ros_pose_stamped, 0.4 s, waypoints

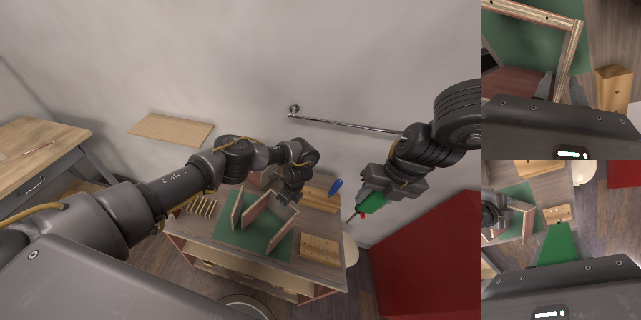R 475 -238 374, 0 1 -100, 2 -100 -1, 42. L 544 -42 139, -1 1 -100, 87 -49 -1, 34. Base. Camera 127 24 805, 66 21 -73, 30 -95 0
right_pose: {position: {x: 0.4752, y: -0.2380, z: 0.3745}, orientation: {x: -1.000, y: -0.008, z: -0.002, w: 0.003}}
right_gripper: {position: 0.0418}
left_pose: {position: {x: 0.5438, y: -0.0422, z: 0.1388}, orientation: {x: -0.862, y: -0.507, z: 0.000, w: 0.005}}
left_gripper: {position: 0.0337}
base: {forward: 0.0000, left: 0.0000, turn_left: 0.000}

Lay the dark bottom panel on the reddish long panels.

right_pose: {position: {x: 0.4749, y: -0.2367, z: 0.3758}, orientation: {x: -1.000, y: -0.008, z: -0.002, w: 0.002}}
right_gripper: {position: 0.0317}
left_pose: {position: {x: 0.5221, y: -0.0071, z: 0.1988}, orientation: {x: -0.838, y: -0.543, z: 0.003, w: -0.045}}
base: {forward: -0.0005, left: 0.0000, turn_left: 0.001}
